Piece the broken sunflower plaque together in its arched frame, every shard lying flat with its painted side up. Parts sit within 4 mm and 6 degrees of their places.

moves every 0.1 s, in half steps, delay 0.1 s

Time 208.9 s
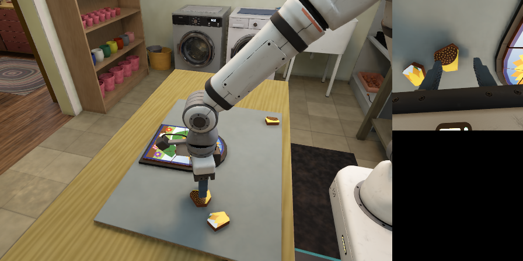C537 R502626351500600501490499600054e570502351

R504512485
hold
hold
R499502503500500500500
hold
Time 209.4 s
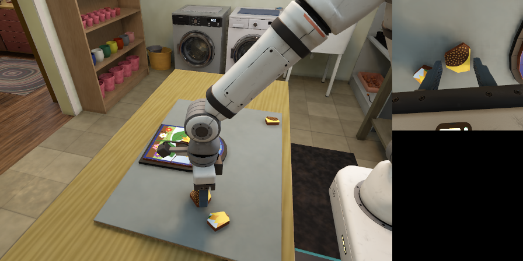C537 R502627348501600500494500600054e569503350

hold
R502512504
R502522504
R502520504
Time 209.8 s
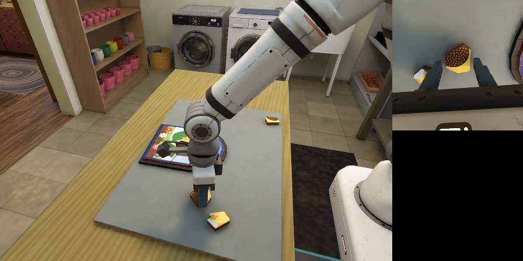C537 R502628348501600500494500600054e568503350

R499510503500500500487
hold
hold
hold
